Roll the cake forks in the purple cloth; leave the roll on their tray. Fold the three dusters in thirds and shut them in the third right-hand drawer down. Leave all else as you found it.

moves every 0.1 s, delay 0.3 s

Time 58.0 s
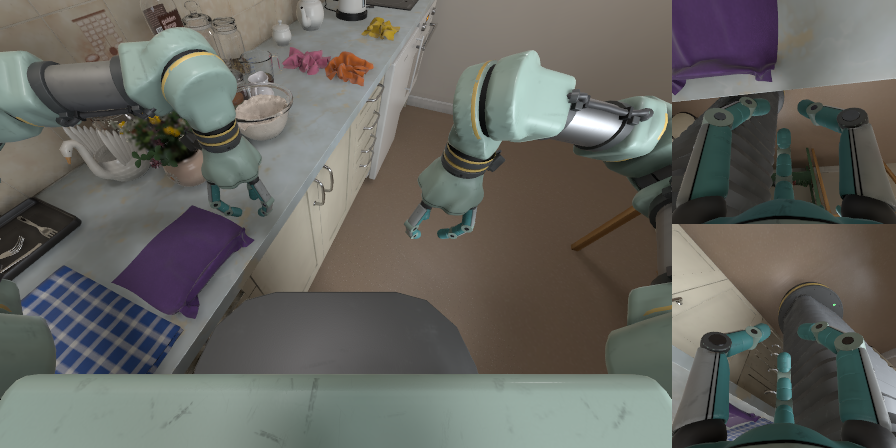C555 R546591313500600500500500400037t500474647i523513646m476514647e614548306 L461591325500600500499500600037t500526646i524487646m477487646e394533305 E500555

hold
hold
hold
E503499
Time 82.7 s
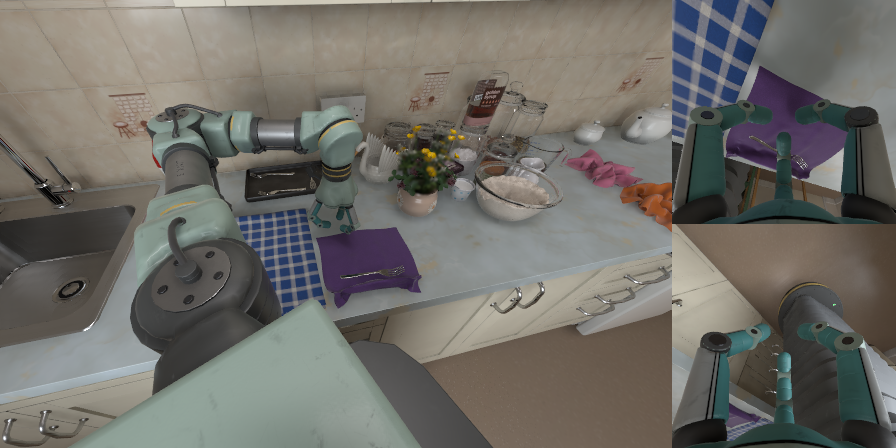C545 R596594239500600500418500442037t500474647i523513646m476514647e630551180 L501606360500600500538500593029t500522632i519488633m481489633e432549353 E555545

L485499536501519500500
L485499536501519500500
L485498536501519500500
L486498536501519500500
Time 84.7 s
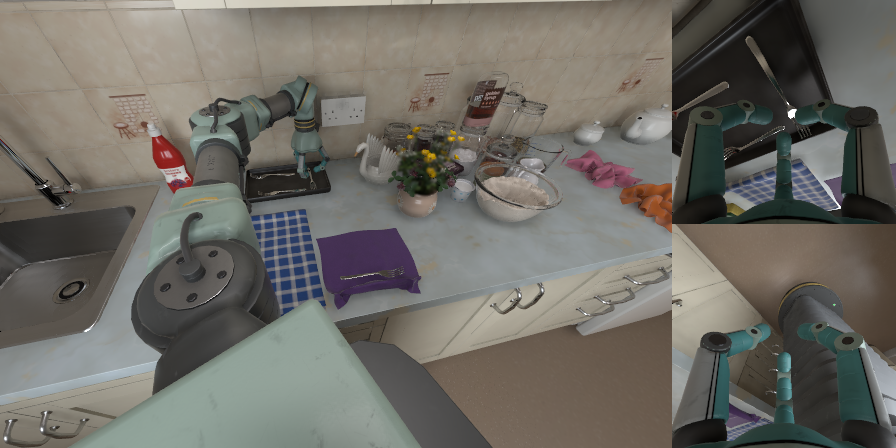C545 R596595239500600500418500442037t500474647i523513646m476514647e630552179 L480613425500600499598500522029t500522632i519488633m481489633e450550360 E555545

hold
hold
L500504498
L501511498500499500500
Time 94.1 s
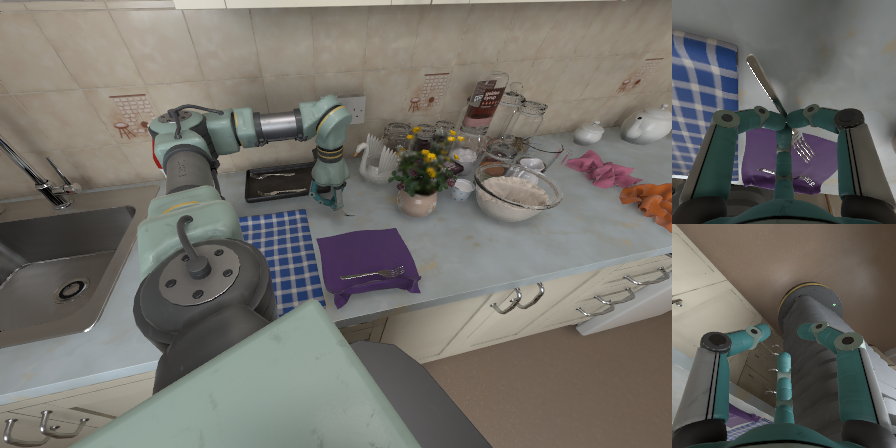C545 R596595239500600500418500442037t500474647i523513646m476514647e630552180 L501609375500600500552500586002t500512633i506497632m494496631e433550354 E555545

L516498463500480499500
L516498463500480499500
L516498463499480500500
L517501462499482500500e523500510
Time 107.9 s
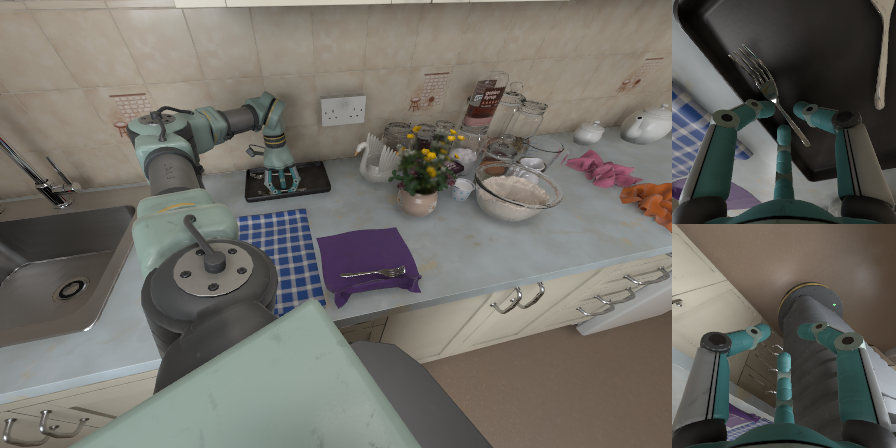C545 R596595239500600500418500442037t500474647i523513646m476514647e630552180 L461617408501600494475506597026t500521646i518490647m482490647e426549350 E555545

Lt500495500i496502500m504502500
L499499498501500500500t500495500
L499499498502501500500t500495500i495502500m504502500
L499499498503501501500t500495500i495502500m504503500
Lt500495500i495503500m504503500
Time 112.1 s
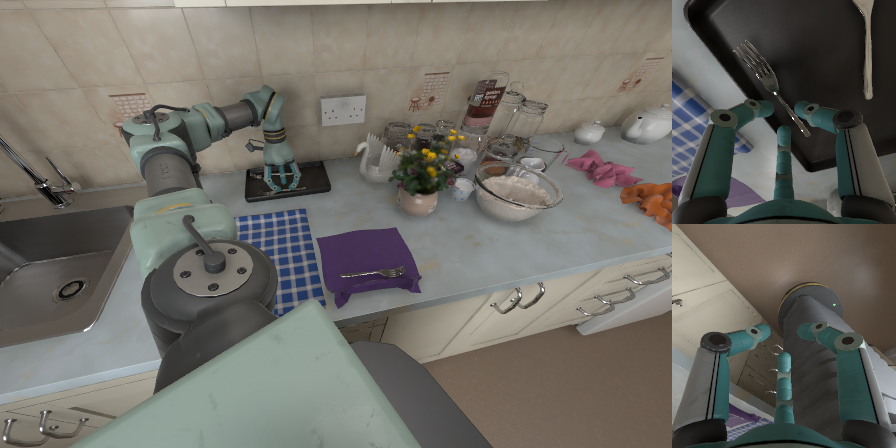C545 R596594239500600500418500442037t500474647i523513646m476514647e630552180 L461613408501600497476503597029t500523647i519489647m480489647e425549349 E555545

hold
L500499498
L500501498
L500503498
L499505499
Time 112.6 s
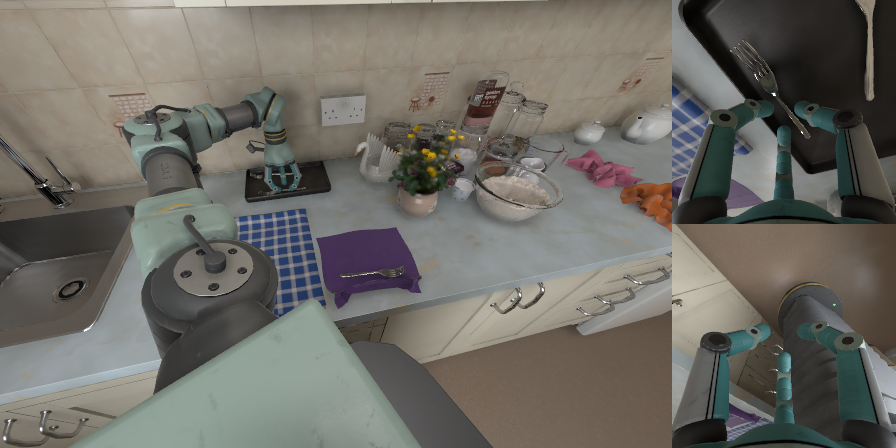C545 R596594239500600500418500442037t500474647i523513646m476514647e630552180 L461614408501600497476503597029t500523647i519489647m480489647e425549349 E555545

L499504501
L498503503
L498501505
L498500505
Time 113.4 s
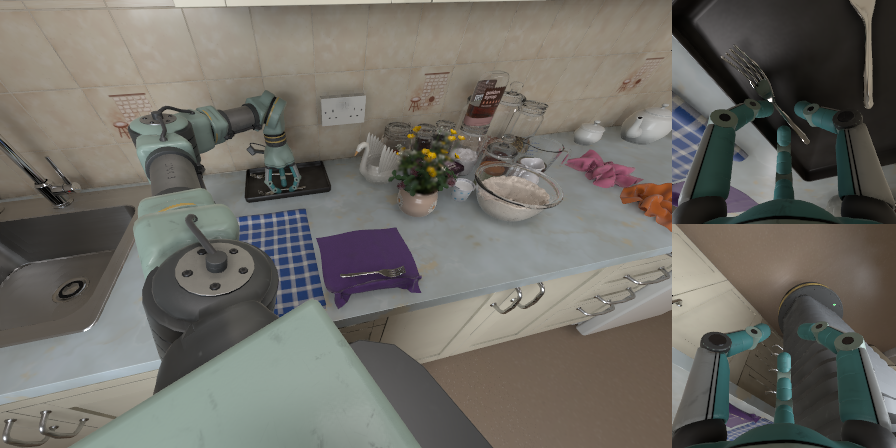C545 R596594239500600500418500442037t500474647i523513646m476514647e630552180 L460617410501600497476504597029t500523647i519489647m480489647e427549350 E555545

L498498506
L498498506
L499497504
L499495503
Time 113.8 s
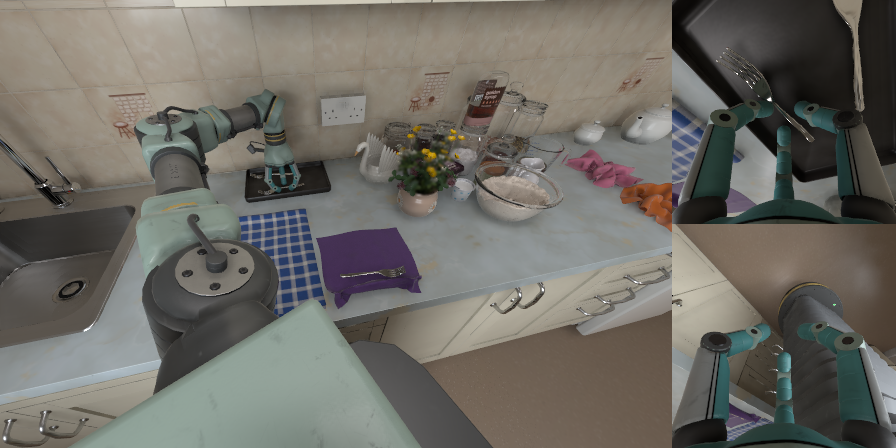C545 R596594239500600500418500442037t500474647i523513646m476514647e630552180 L460617413501600497476504597029t500523647i520489647m480489647e429550351 E555545

L499493501501499500500
L499491499
L500491498
L500491497502500501500
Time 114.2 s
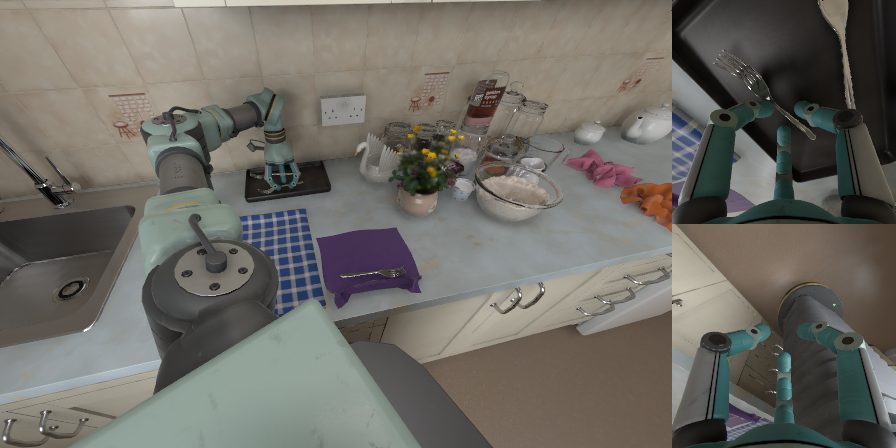C545 R596594239500600500418500442037t500474647i523513646m476514647e630552180 L460616414501600497476503597029t500523647i520489647m480489647e430550352 E555545

L500491497
L500491497
L500491498501500500500
L500492498
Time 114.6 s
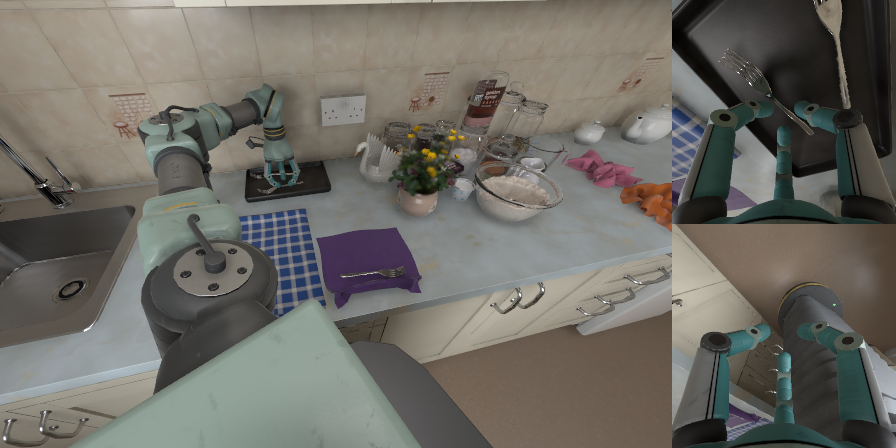C545 R596594239500600500418500442037t500474647i523513646m476514647e630552180 L460613414500600499476501597029t500523647i520489647m480489647e429550351 E555545

L500492497501500500500
L500493497
hold
hold
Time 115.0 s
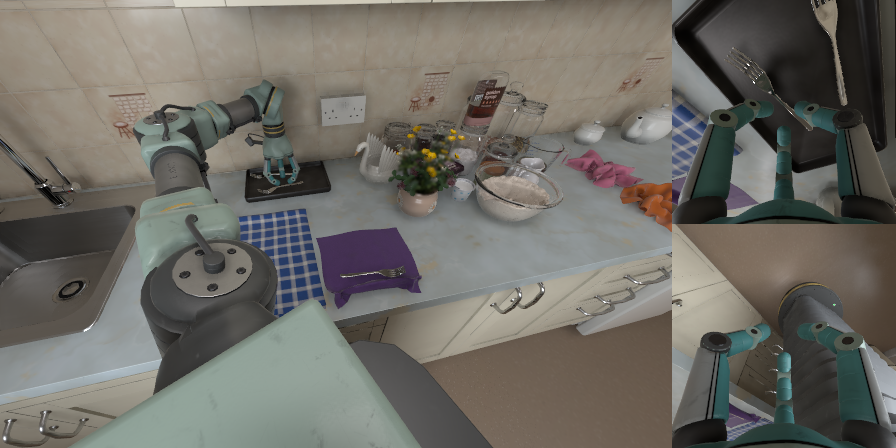C545 R596594239500600500418500442037t500474647i523513646m476514647e630552180 L460611414500600499476501597029t500523647i520489647m480489647e428549351 E555545

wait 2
Lt500506502i505497502m495497502
Lt500523506i520488505m480488505
Lt500540504i538478503m462478503
Lt500548498i544475498m457475498
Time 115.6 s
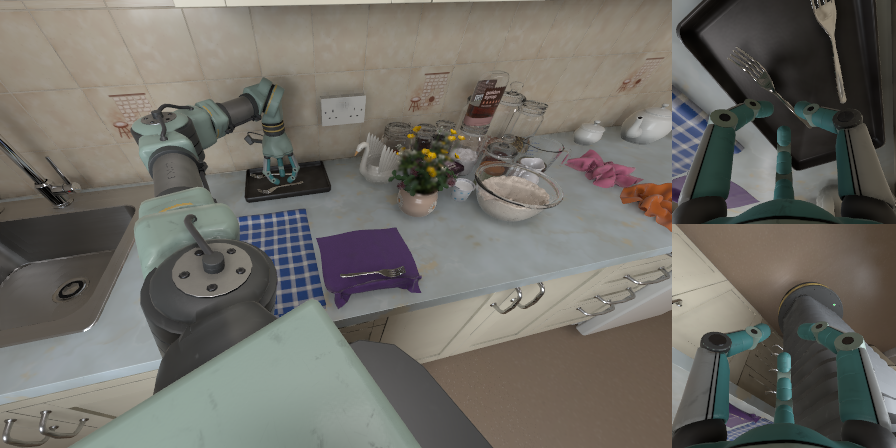C545 R596594239500600500418500442037t500474647i523513646m476514647e630552180 L460610414500600500476500597036t500526648i522487648m478487648e428549351 E555545

Lt500535495i533481495m467481495
Lt500522495
hold
hold
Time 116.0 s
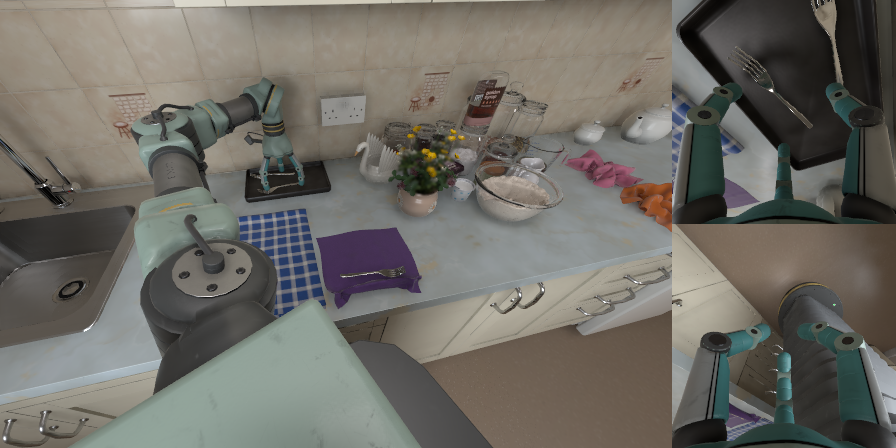C545 R596594239500600500418500442037t500474647i523513646m476514647e630552180 L460610414500600500476500597132t500574649i564463649m436463649e428549351 E555545

Lt500500499
Lt500488500i494504500m506504500
L499498499500499500500t500486500i490506500m510506500
L499499498500498500500t500488500i490506500m509505499
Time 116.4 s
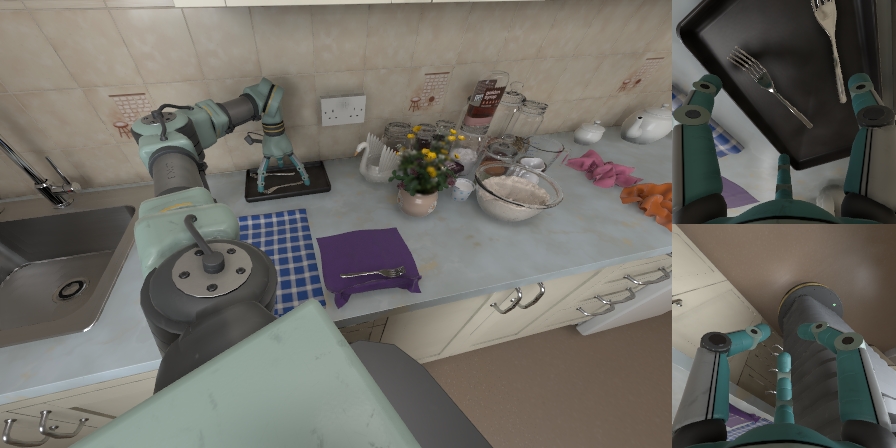C545 R596594239500600500418500442037t500474647i523513646m476514647e630552180 L460610414500600500476500597142t500582646i570459647m429459647e428549351 E555545

Lt500492500i491505499m508505499
L500499498501498500500t500494500i491505499m509505499
L499499498501498500500t500495500i490505500m510506500
L499499498500498500500t500495500i489506500m511506500
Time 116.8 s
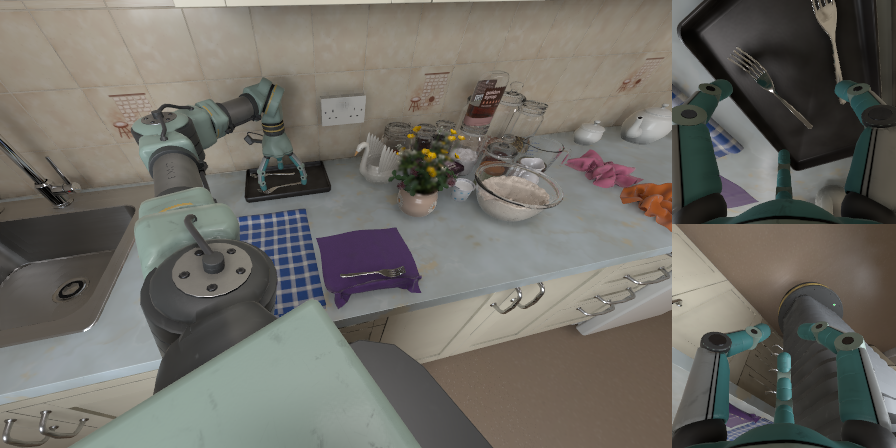C545 R596594239500600500418500442037t500474647i523513646m476514647e630552180 L460610414500600500474500597120t500567647i559466647m441466647e428549351 E555545

L499499498500498500500t500494500i489506500m511506500
L499499499500498500500t500493500i490506500m510506500
L499499499500498500500t500492500i490506497m510506498
L499498498500498500500t500492500i490506493m510506494
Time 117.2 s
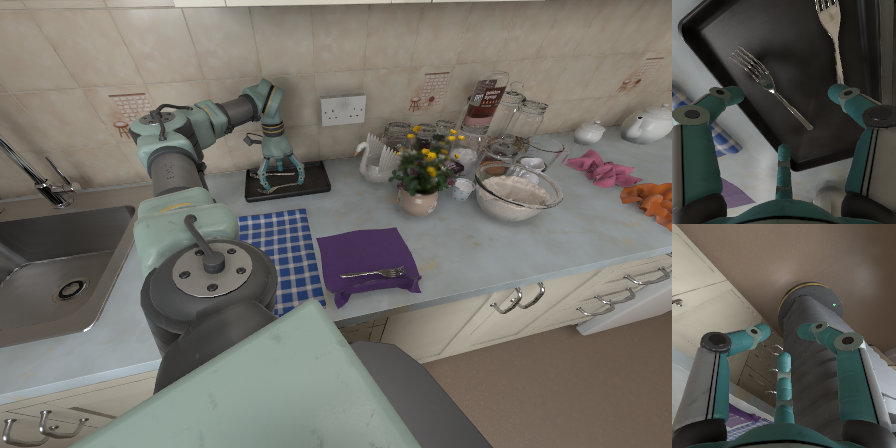C545 R596594239500600500418500442037t500474647i523513646m476514647e630552180 L459611413500600500472500596096t500560647i546473647m453473647e427549350 E555545

L500498498500498500500t500491500i489506489m510506490
L500498498500498500500t500492500i489506489m511506488
L499499498500498500500t500488494i490506493m510506492
L499499498500498500500t500488490i491506497m510505496
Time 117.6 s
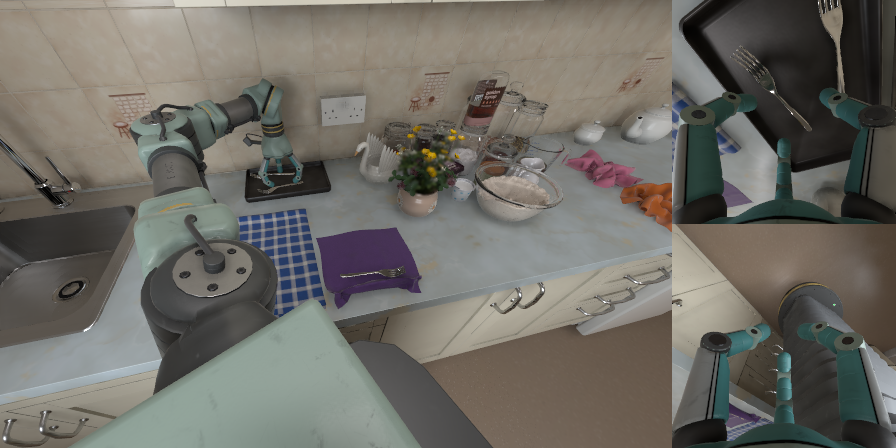C545 R596594239500600500418500442037t500474647i523513646m476514647e630552180 L459611413500600500469500595065t500549647i531482638m468482639e427549350 E555545

Lt500488488i494503499m507504499
L499499498501498500500t500489491i496502499
L499499498501498500500t500491495
L499499498500498500500t500493498i499501500
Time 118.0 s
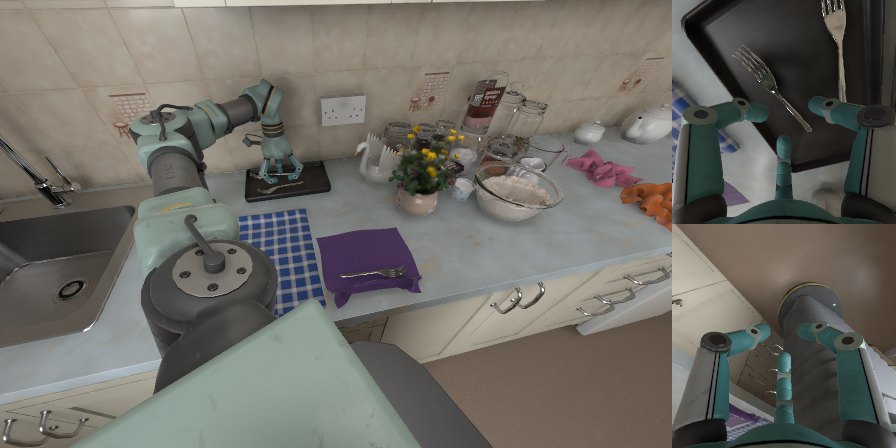C545 R596594239500600500418500442037t500474647i523513646m476514647e630552180 L459611413500600500467500595041t500535637i522488633m478487633e427549350 E555545

L500499498500498500500t500495500
L500499498500498500500t500506502i498501499m502501499
L500499498500498500500t500498500i500501500m501500500
L499499498500498500500i501500500
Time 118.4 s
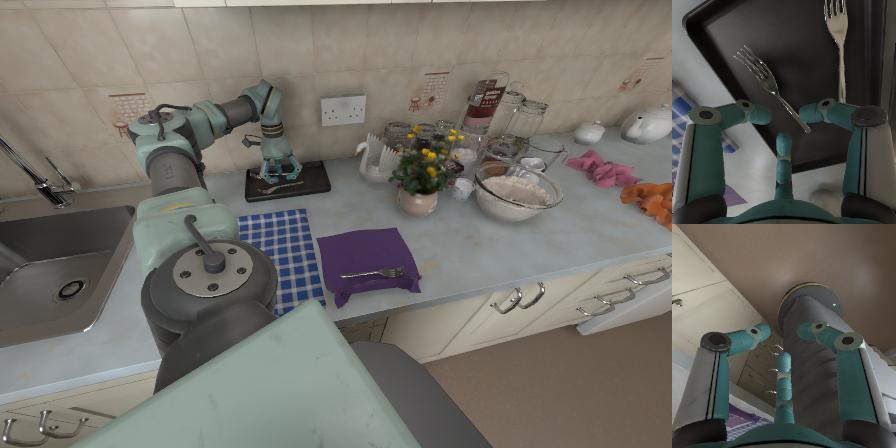C545 R596594239500600500418500442037t500474647i523513646m476514647e630552180 L459611413500600500465500594032t500525633i520488633m480488633e427549350 E555545

L499499498500498500500i501500500
L499499498500498500500
L499499498500498500500t500499500
L499499498500498500500
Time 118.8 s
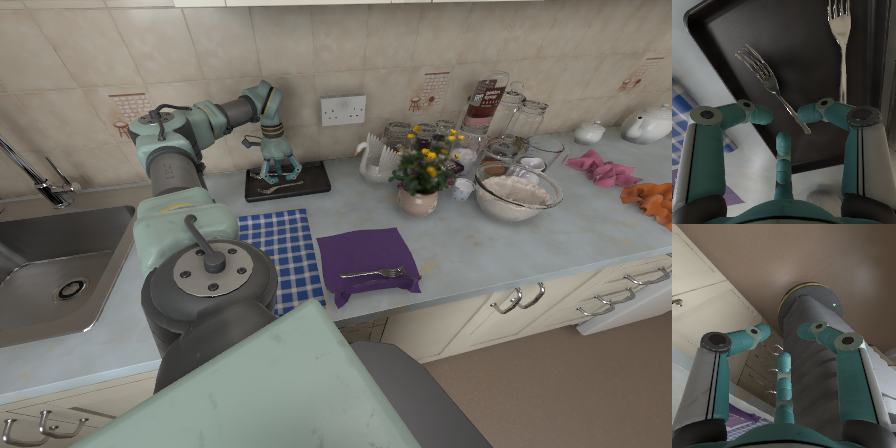C545 R596594239500600500418500442037t500474647i523513646m476514647e630552180 L459611413500600500463500593030t500524633i520489632m481488633e427549350 E555545

hold
L499498499500498500500
hold
L500499498500498500500
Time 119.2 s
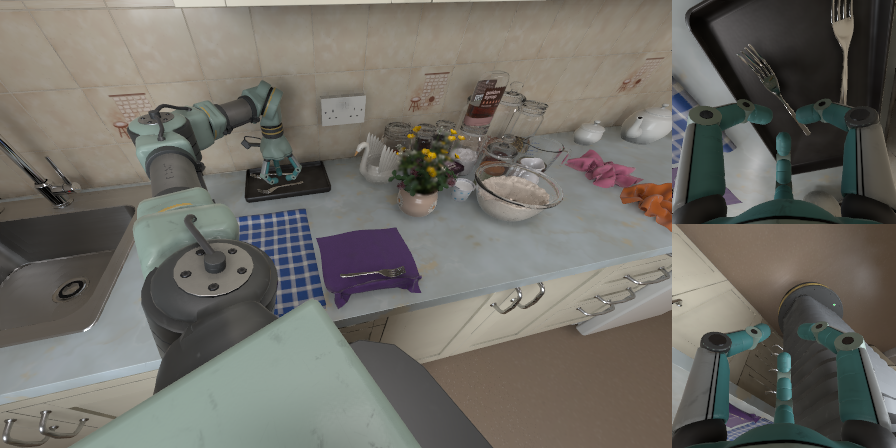C545 R596594239500600500418500442037t500474647i523513646m476514647e630552180 L459612413500600500461500592030t500523633i520489632m481488633e427549350 E555545

L500499498500498500500
L499499498500498500500
L499499498501498500500
hold
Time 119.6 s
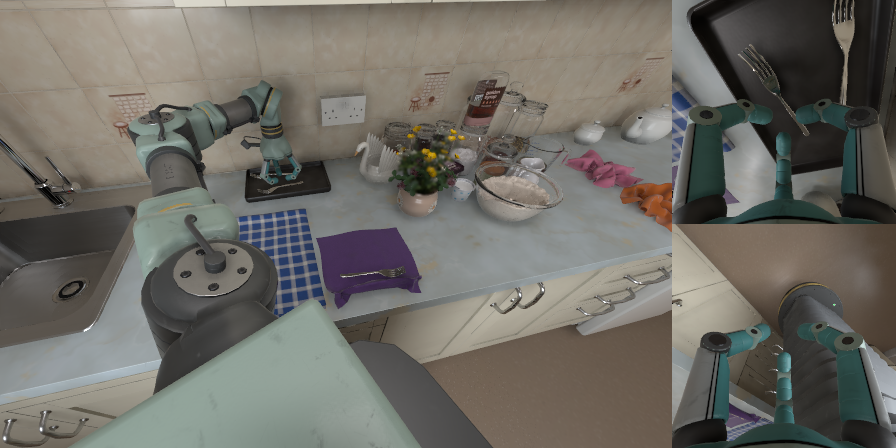C545 R596594239500600500418500442037t500474647i523513646m476514647e630552180 L459612413500600500459500591030t500523633i520489632m481488633e427549350 E555545

hold
hold
L499505499
L500511499
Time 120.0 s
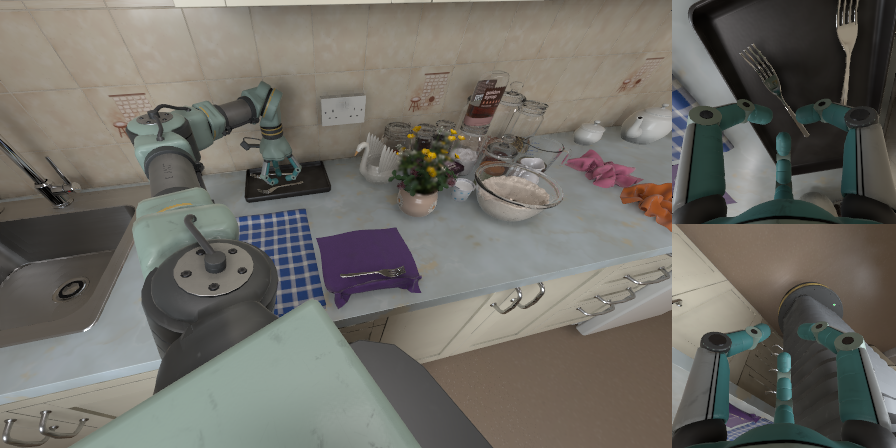C545 R596594239500600500418500442037t500474647i523513646m476514647e630552180 L458612413500600500457500590030t500523633i520489632m481488633e426549350 E555545

L500517499499499499500
L500517499
L500512499
hold
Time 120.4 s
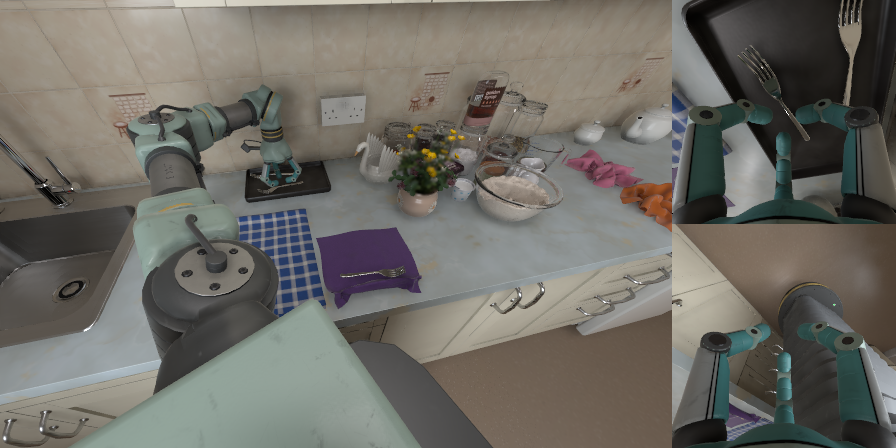C545 R596594239500600500418500442037t500474647i523513646m476514647e630552180 L458616413500600500457500590030t500523633i520489632m481488633e427549350 E555545

hold
hold
hold
L499500499
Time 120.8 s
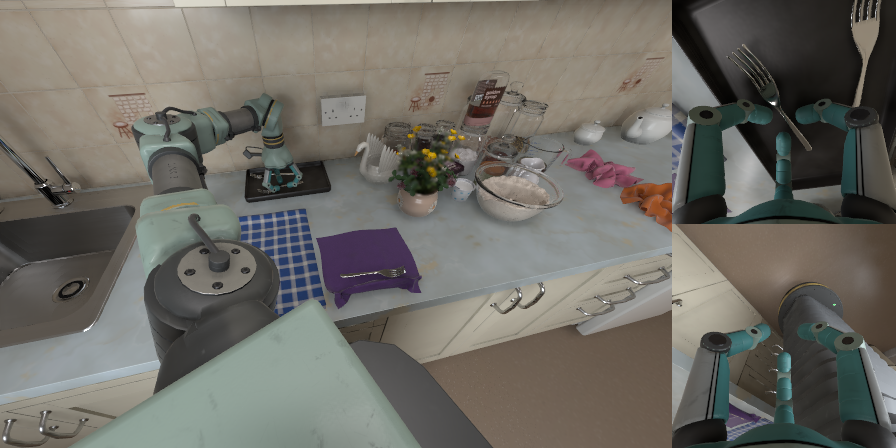C545 R596594239500600500418500442037t500474647i523513646m476514647e630552180 L458619413501600499456501590030t500523633i520489632m481488633e427550350 E555545

L499502499
L499505499
L500505498
L500505498
L500504498
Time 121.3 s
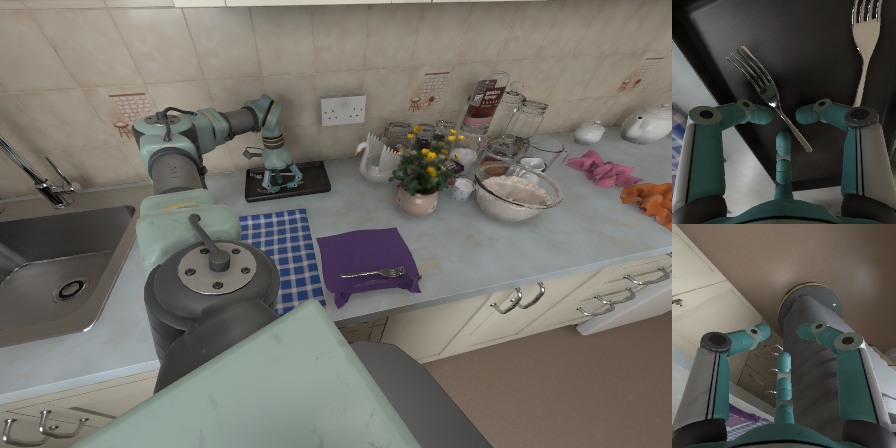C545 R596594239500600500418500442037t500474647i523513646m476514647e630552180 L458620413501600499456501590030t500523633i520489632m481488633e427550350 E555545

L500498498
Lm499500500
hold
hold
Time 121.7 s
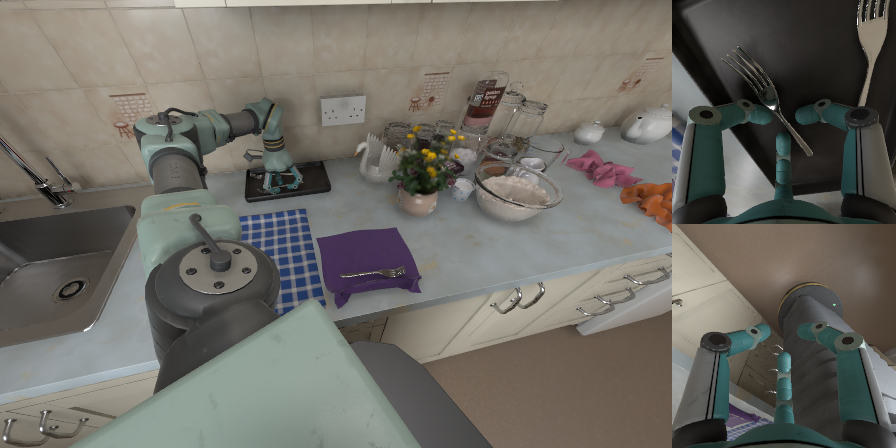C545 R596595239500600500418500442037t500474647i523513646m476514647e630552180 L458621413501600500456501590029t500523632i520489632m481489632e427550351 E555545

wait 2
Lt500498500i498500500m502501500
Lt500495500i496502500m504503500
hold
Lt500496500i496502500m504503500
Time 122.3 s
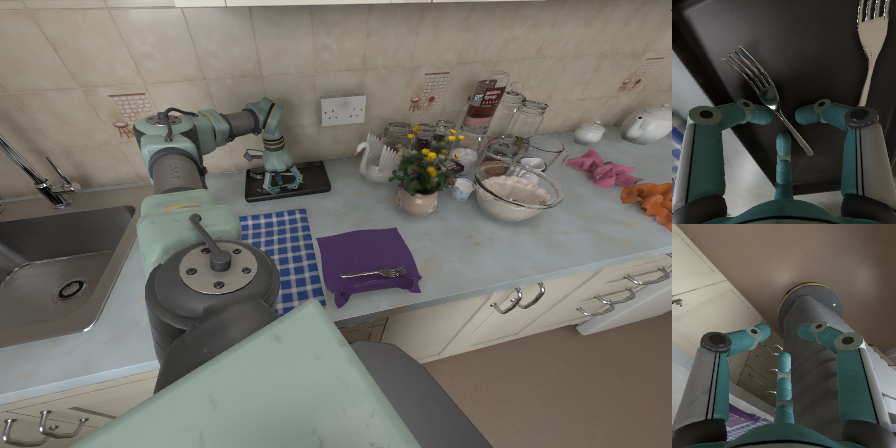C545 R596594239500600500418500442037t500474647i523513646m476514647e630552180 L458621413501600499456501590029t500522633i520489632m480488632e427550350 E555545

Lt500497500i496502500m504502500
Lt500497500i496502500m504502500
Lt500496500i496502500m505502500
Lt500496500i496502500m504502500
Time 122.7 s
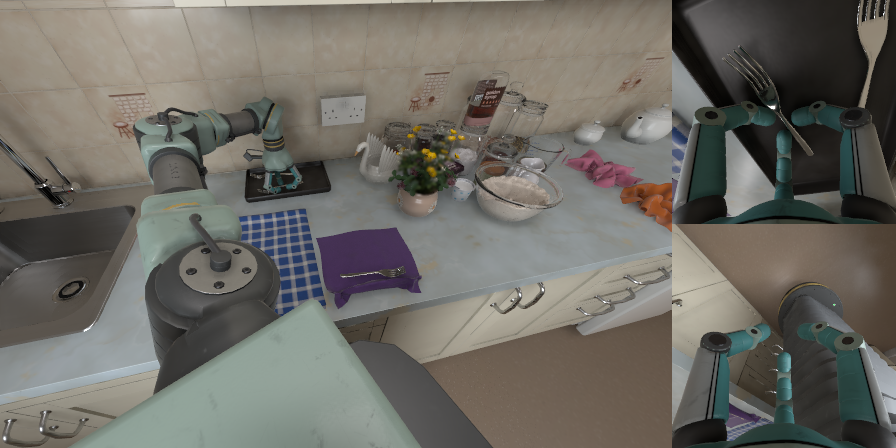C545 R596594239500600500418500442037t500474647i523513646m476514647e630552180 L458621413501600499456501590018t500517633i515491632m485492633e427550350 E555545

Lt500496500i496502500m504502500
Lt500501500i496502500m504503500
Li501500500m505503500
L499500499i501500500
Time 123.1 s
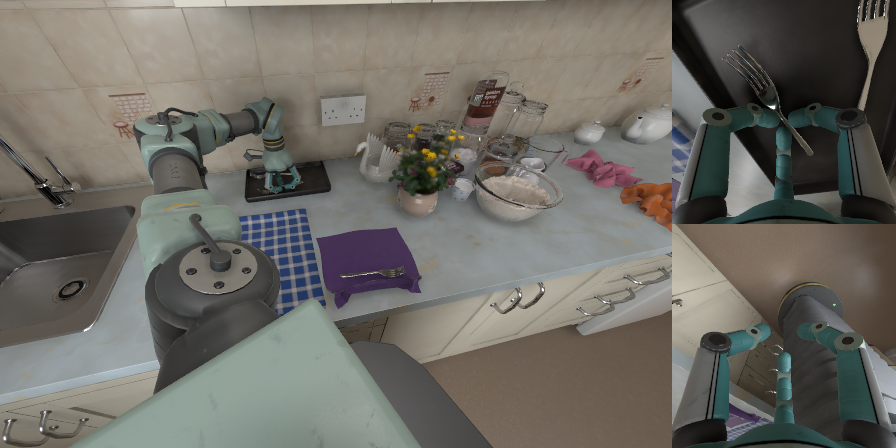C545 R596594239500600500418500442037t500474647i523513646m476514647e630552180 L458621413501600499456501590009t500513633i511493632m489493633e427550350 E555545

Lm505503499
Lt500497498i497502498m502502497
Lt500495497i494504496m503503496
hold
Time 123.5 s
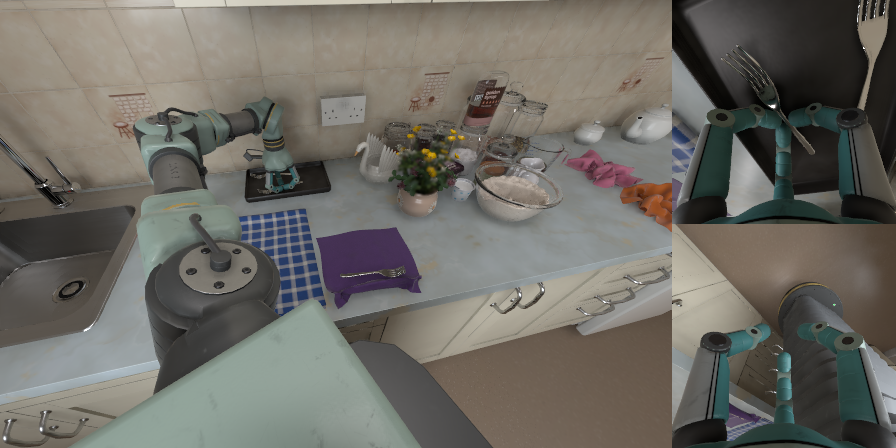C545 R596595239500600500418500442037t500474647i523513646m476514647e630552180 L458621413501600499456501590007t500515633i510494633m493495633e427550351 E555545

L500499498t500496498
hold
Li497502498
hold
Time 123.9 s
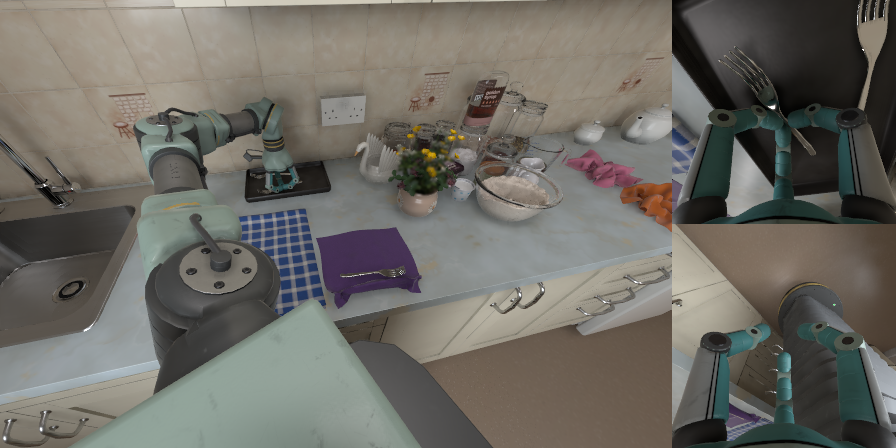C545 R596594239500600500418500442037t500474647i523513646m476514647e630552180 L458621413501600499456501590004t500513632i508495631m494496631e428550351 E555545

hold
L500500499
hold
L500499499
hold
Li497503498m502504498
hold
L500500498
L500499498
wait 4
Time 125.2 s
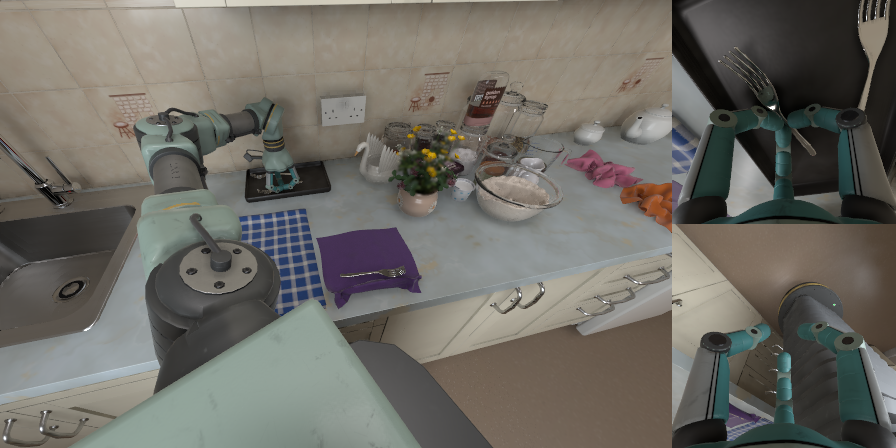C545 R596594239500600500418500442037t500474647i523513646m476514647e630552180 L458621413501600500456501590004t500513632i507495631m494496632e428550351 E555545

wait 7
L500495499
L500491499
L500488499
L500487498t500496498i498504497m501504499
L500487498
L499486498i497502498m505503497
L499486498t500497499i497501499m504501498
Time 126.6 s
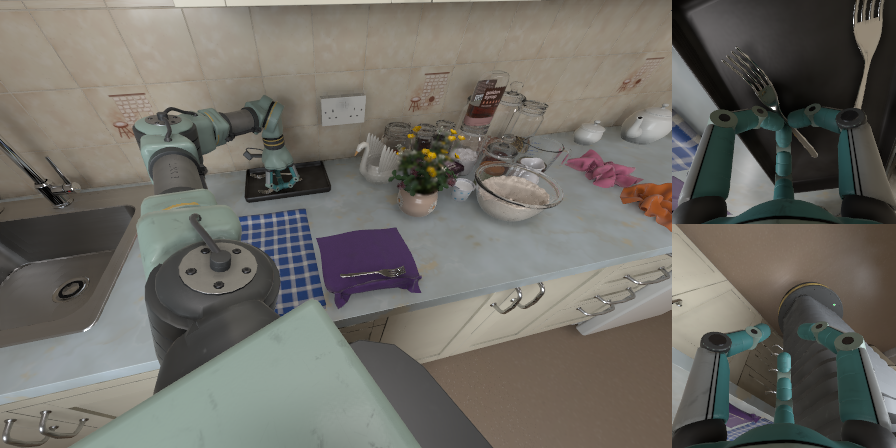C545 R596594239500600500418500442037t500474647i523513646m476514647e630552180 L458619413501600499456501590003t500513632i507495631m494496632e427550350 E555545

L500487499
L500491499
hold
hold
